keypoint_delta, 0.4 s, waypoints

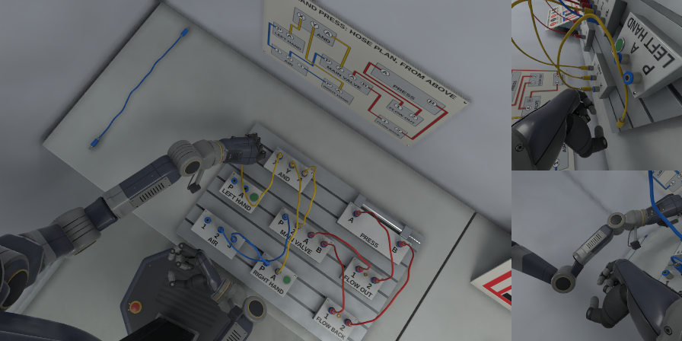R -213 1082 -12, -100 -6 3, 4 -18 98, 13, tips 17 27 106, 18 67 108, 6 43 74, -10 40 66, -21 39 60. L -16 1176 321, 22 74 64, -95 0 33, 13, tips 17 -27 106, 17 -67 108, 6 -44 74, -10 -40 66, -21 -39 59. Base. Camera 1237, 0 98 20, 100 0 0

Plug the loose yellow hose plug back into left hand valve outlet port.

R500503499501502496501500505t500500500i500500500m500500500r500500500l501500499 L500503500499500499499500499t500500500i500500500m500500500l500500500 B500500500
